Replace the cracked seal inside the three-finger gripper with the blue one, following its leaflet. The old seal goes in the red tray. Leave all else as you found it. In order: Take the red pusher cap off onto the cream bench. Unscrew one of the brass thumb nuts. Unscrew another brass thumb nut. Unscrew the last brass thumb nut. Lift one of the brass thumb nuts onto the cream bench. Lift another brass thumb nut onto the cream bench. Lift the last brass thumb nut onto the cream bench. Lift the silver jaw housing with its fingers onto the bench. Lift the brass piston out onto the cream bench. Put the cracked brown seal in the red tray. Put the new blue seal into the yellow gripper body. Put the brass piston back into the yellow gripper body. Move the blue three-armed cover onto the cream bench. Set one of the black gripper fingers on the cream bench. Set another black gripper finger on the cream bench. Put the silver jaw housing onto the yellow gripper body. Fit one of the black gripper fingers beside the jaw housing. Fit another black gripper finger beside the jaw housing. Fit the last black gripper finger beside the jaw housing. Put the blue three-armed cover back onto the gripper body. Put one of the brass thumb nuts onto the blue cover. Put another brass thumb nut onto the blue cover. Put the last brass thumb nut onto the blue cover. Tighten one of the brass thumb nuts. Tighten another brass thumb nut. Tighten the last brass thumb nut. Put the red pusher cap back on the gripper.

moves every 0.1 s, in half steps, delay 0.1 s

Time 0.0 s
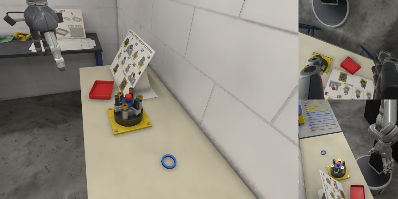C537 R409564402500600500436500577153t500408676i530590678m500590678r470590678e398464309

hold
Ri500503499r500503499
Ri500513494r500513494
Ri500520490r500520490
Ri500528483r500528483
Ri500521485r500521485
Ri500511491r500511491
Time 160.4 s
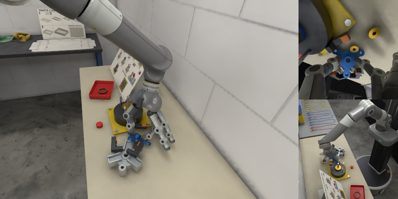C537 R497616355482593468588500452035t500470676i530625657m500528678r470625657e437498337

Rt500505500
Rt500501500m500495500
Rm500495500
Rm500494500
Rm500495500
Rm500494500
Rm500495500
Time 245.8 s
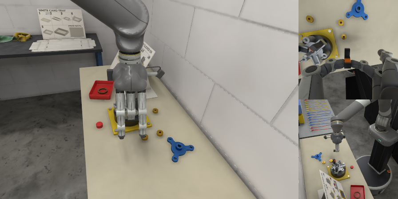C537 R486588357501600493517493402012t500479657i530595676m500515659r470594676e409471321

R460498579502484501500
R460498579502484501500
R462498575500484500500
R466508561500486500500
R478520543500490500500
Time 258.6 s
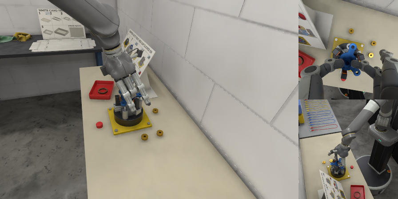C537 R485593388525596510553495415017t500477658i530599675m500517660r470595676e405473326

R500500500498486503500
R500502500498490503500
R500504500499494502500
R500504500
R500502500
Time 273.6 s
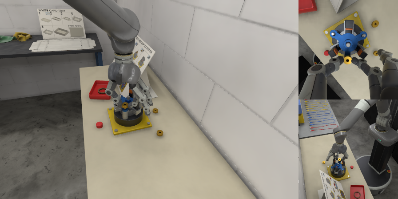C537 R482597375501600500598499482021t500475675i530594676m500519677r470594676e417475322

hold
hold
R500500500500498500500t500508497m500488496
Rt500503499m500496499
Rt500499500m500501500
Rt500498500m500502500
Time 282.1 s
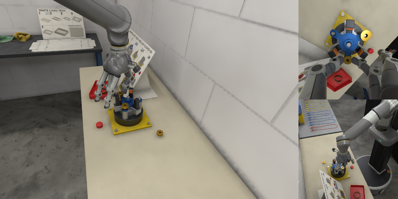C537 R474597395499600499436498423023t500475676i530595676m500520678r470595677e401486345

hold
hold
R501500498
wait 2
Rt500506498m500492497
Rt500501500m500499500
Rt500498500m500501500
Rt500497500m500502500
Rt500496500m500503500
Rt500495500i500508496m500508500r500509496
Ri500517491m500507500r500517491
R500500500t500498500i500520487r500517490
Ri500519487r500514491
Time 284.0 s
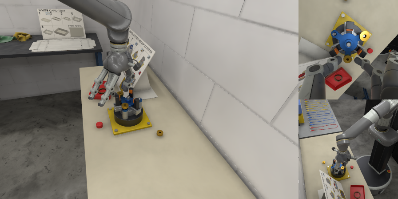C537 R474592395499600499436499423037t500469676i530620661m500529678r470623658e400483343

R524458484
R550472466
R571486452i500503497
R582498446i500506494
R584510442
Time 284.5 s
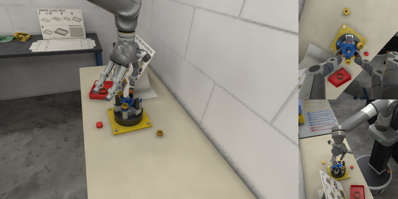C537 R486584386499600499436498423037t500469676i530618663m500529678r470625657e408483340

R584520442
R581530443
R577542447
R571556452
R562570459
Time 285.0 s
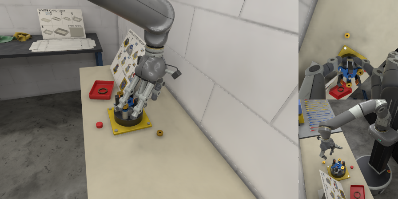C537 R509592371499600498436498423037t500469676i530619662m500529678r470625657e424491340

R546576468
R527578479
R514564490
R505542496
R500522500
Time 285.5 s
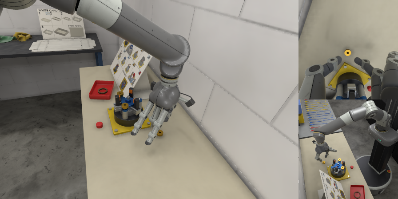C537 R519611364499600498436498423037t500469676i530619662m500529678r470625657e434500343

hold
hold
R500500500
hold
R500514500
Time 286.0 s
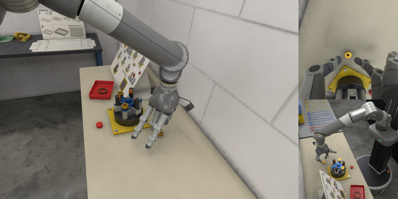C537 R519613364499600499436498423037t500469676i530619662m500529678r470625657e434501343

R498536499
R499546497
R501540498
R500526500
hold
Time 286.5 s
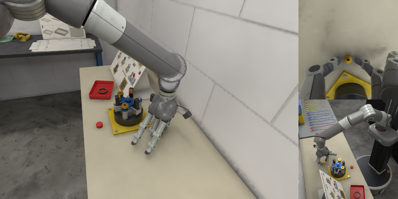C537 R519623364499600499436498423036t500469676i530619662m500529678r470625657e436505345

hold
hold
Rt500504500m500495500
hold
Rm500495500
Rt500504500m500495500
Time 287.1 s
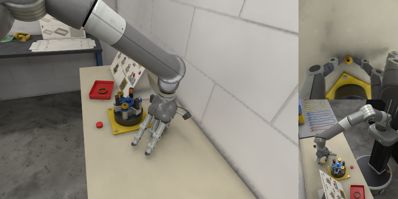C537 R519623364499600499436499423030t500471675i530619662m500525678r470625657e436505345

Rt500504500m500495500
Rt500504500m500495500
Rt500499500m500499499
Rt500504499i500504496m500493497r500499501
Rt500508498i500501499m500486495r500495504
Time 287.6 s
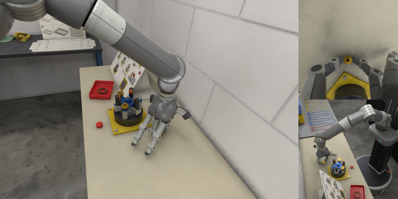C537 R519623364499600499436499423025t500473676i530619662m500521678r470625657e436505345

Rt500511497i500496503m500483494r500492507
Rt500511496i500494504r500493506
Rt500512496i500495504r500492506
R499502497i500498502r500491506
Rr500493505e506498494
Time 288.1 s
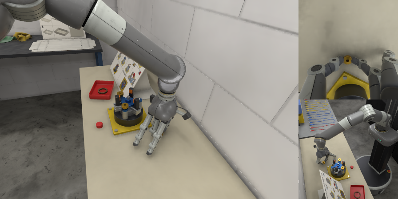C537 R519623364499600499436499423021t500475675i530609670m500519677r470612667e436505344

Ri500499500m500484494r500492505
R500502500i500498501r500492505
Ri500496502
R500490500i500494503r500495503
R500468500
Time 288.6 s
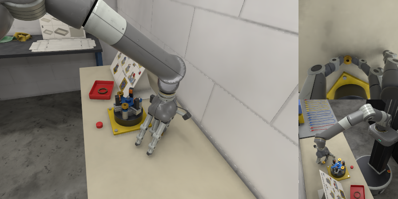C537 R519622364499600499436499423021t500475675i530605672m500519677r470603673e436504344

R496440507500494500500i500494503r500497501
R488420516500484500500i500494503
R479418525500474500500
R472424532499464502500i500496502r500497501
R465432540499456502500i500497501r500496502
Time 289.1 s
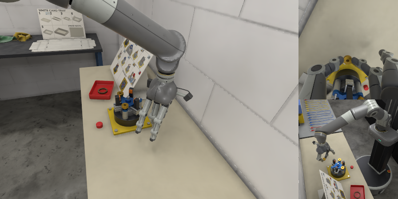C537 R514603369500600499452499412021t500475675i530597676m500519677r470599675e429494340

R464440546500452500500
R460448548500448500500
R459454550499446502500
R459462550499444502500
R457468553499442502500
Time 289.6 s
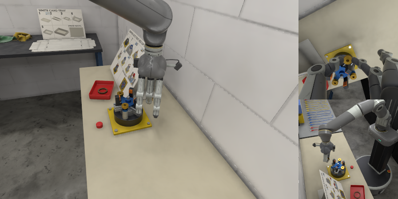C537 R503588382501600498502498400021t500475675i530595676m500519677r470596676e422487337

R458482547500448500500
R468498536502460501500
R479516525501474503500
R494536510
R499542502
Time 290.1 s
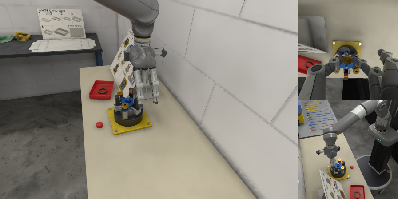C537 R496590391500600498534498406021t500475675i530595676m500519677r470595676e420487338

R500534500
R500524500
R500520500
R500512500
hold
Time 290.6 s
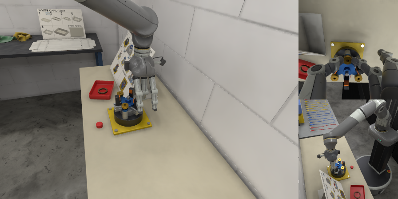C537 R496597391500600498534498406021t500475675i530595676m500519677r470595676e421489340

R501500498
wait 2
R501500498500498500500t500506498m500492497
Rt500501500m500499500
Rt500498500m500501500
Rt500497500m500503500
Rt500496500m500504500
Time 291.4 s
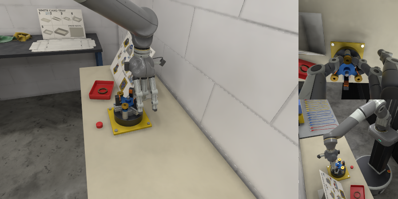C537 R496597391500600499535499406025t500473675i530595676m500520678r470595676e422489340

Rm500504500
Rt500497500
Rt500499500i500512494m500504500r500512494
Ri500517491m500504500r500517491
Ri500517490r500516490
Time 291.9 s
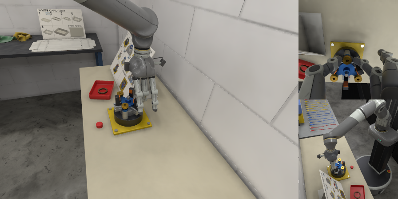C537 R496597391500600499535499406034t500469676i530601673m500526678r470602673e422489340

R500488500i500516489r500512491
R500466500i500514490
R498454499t500498500i500510492m500503500r500508494
R497456501
R493466500500502500500t500491500i500503498m500509500r500507494
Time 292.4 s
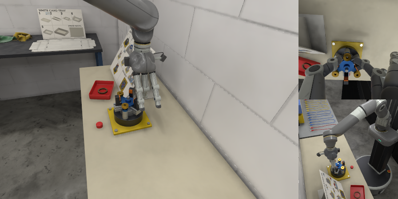C537 R496590391500600499535499406038t500468676i530623659m500529678r470615666e420486338

R487480499500504500500t500488500m500512500r500505496
R482492495500506500500t500493500m500507500r500505496
R480494494500506500500t500488500m500511500r500508493
R480496494500506500500t500493500i500501499m500506500r500505496
R479498496500508500500t500487500m500513500r500504497
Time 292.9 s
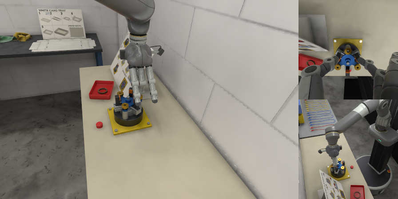C537 R491585390501600499530499405064t500456676i530623658m500543678r470622659e416483336

R477498495500508500500t500494500m500505500
R478500493502506501500t500488500i500502498m500511500
R477502495502506501500t500494500m500505500
R479500496500506500500t500487500m500512500
R479502496499506502500t500482500m500517500
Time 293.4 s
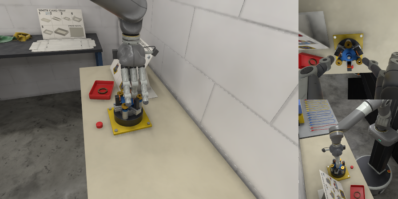C537 R485585389500600500524500403088t500443676i530623659m500555678r470624658e411479333

R480504494499506502500t500476500m500524500
R482506495500506500500t500476501m500525500
R482508495500506500500t500485500
R486520496500504500500t500490500
R494538498t500493499
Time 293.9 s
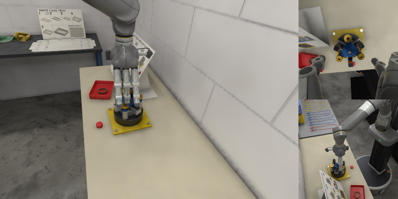C537 R480587388500600500518500402149t500415677i530623659m500587678r470624658e409478333

R500548500t500496499
R500546500
R498532499
hold
hold
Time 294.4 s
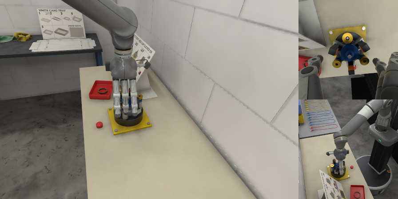C537 R479598387500600500518500402153t500411676i530623659m500587678r470624658e411481336

hold
R500500500
hold
hold
R499500502
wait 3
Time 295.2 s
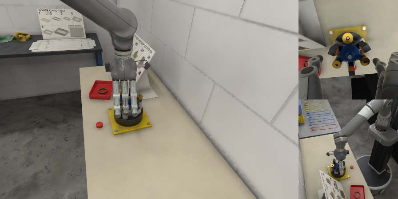C537 R479598388500600500518500402153t500411676i530623659m500587678r470624658e410481336

R522500533
R537500561
R515504547
R483500515
R469496492
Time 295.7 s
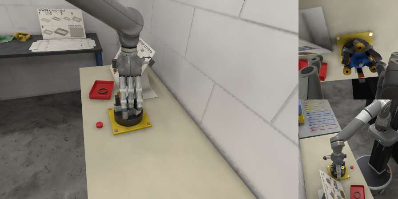C537 R483598397500600500519500402153t500411676i530623659m500588678r470624658e413486341

R462498485
R452500493m500501499
R445498505
R452496505m500488504
R470500491m500483507
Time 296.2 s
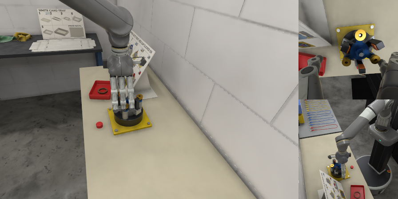C537 R473598395500600500519500402153t500410676i530623659m500597674r470624658e407481338

R517500466m500484506
R558500457m500495502
R565500501m500501500
R548500552m500503499
R509502549m500503499
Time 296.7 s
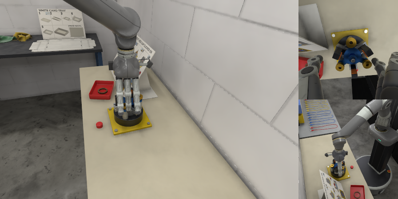C537 R484598395500600500518500402152t500410676i530623659m500585679r470624658e413485340

R480502516
R470498491
R465498485
R451500495m500502499
R446498506m500497501
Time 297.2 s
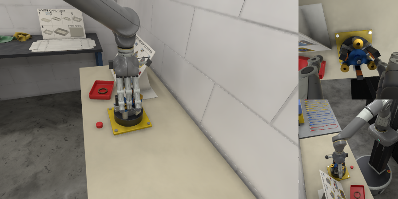C537 R479598394500600500520500402153t500410676i530623659m500598674r470624658e410483339

R452498505m500489505
R469500492m500484507
R517500466m500485506
R558500457m500495502
R565500501m500501500
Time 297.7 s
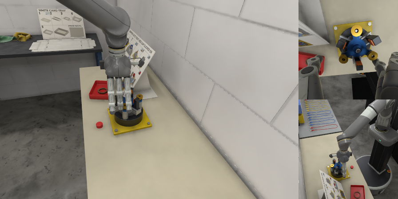C537 R478598389500600500518500402151t500410676i530623659m500584679r470624658e409481337

R548500552m500503499
R510502547
R480500516
R470496491
R462500485m500501499
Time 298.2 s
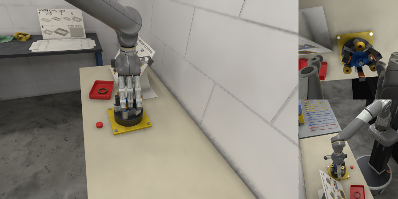C537 R482598396501600500520500402153t500410676i530623659m500587679r470624658e412485341

R452500498
R448496507
R455498504m500488505
R470500491m500483507
R517500466m500484506
